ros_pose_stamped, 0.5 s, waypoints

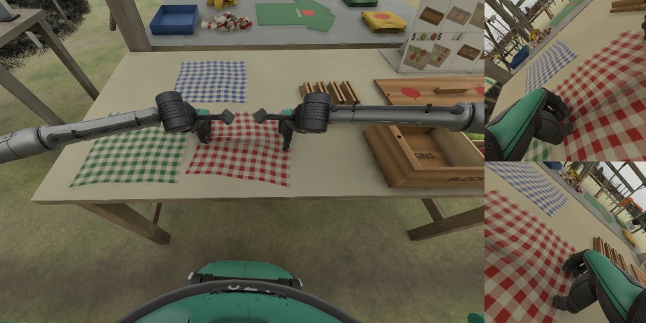R 517 -102 15, 1 0 -100, 100 2 1, 52, tips 15 13 125, 21 80 126, 4 81 126, -12 79 122, -28 81 109. L 508 138 14, 0 0 -100, -100 -2 0, 12, tips 16 -37 122, 21 -62 124, 4 -65 125, -12 -62 122, -28 -64 109. Base. Head 3 49. Camera 134 4 454, 55 3 -83, 5 -100 -1
right_pose: {position: {x: 0.5168, y: -0.1019, z: 0.0153}, orientation: {x: 0.700, y: 0.714, z: 0.003, w: 0.003}}
right_gripper: {position: 0.0525}
right_thumb: {thumb_x: 0.0147, thumb_y: 0.0133, thumb_z: 0.1247}
right_index: {index_x: 0.0214, index_y: 0.0802, index_z: 0.1256}
right_middle: {middle_x: 0.0042, middle_y: 0.0815, middle_z: 0.1256}
right_ring: {ring_x: -0.0122, ring_y: 0.0793, ring_z: 0.1220}
right_little: {little_x: -0.0278, little_y: 0.0814, little_z: 0.1091}
left_pose: {position: {x: 0.5081, y: 0.1383, z: 0.0143}, orientation: {x: -0.713, y: 0.701, z: -0.002, w: 0.001}}
left_gripper: {position: 0.0116}
left_thumb: {thumb_x: 0.0161, thumb_y: -0.0366, thumb_z: 0.1223}
left_index: {index_x: 0.0207, index_y: -0.0618, index_z: 0.1243}
left_middle: {middle_x: 0.0043, middle_y: -0.0645, middle_z: 0.1245}
left_ring: {ring_x: -0.0121, ring_y: -0.0618, ring_z: 0.1218}
left_little: {little_x: -0.0278, little_y: -0.0636, little_z: 0.1094}
base: {forward: 0.0000, left: 0.0000, turn_left: 0.000}
head: {pan: 0.051, tilt: 0.849}

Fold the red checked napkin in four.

right_pose: {position: {x: 0.5162, y: -0.1020, z: 0.0117}, orientation: {x: 0.700, y: 0.714, z: 0.003, w: 0.003}}
right_gripper: {position: 0.0550}
right_thumb: {thumb_x: 0.0149, thumb_y: 0.0103, thumb_z: 0.1250}
right_index: {index_x: 0.0214, index_y: 0.0804, index_z: 0.1257}
right_middle: {middle_x: 0.0032, middle_y: 0.0814, middle_z: 0.1255}
right_ring: {ring_x: -0.0122, ring_y: 0.0795, ring_z: 0.1221}
right_little: {little_x: -0.0278, little_y: 0.0807, little_z: 0.1093}
left_pose: {position: {x: 0.5085, y: 0.1383, z: 0.0105}, orientation: {x: -0.713, y: 0.701, z: -0.002, w: 0.001}}
left_gripper: {position: 0.0000}
left_thumb: {thumb_x: 0.0188, thumb_y: -0.0633, thumb_z: 0.1098}
left_index: {index_x: 0.0198, index_y: -0.0454, index_z: 0.1189}
left_middle: {middle_x: 0.0043, middle_y: -0.0544, middle_z: 0.1213}
left_ring: {ring_x: -0.0121, ring_y: -0.0582, ring_z: 0.1218}
left_little: {little_x: -0.0279, little_y: -0.0600, little_z: 0.1094}
base: {forward: 0.0000, left: -0.0001, turn_left: 0.000}
